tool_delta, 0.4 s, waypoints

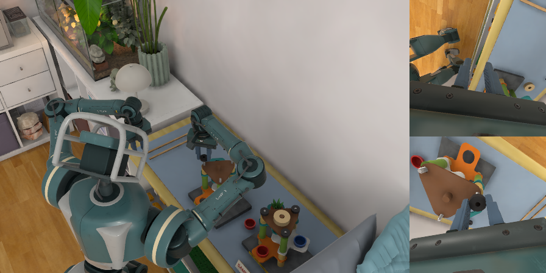R -44 1226 1212, 0 100 0, -96 0 28, 29. L -296 1214 1250, 0 100 0, 78 0 62, 25. Base. Camera 1480, -2 68 73, 100 3 0

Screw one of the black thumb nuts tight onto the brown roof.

R500500511500500500494 L500500500 B500500500
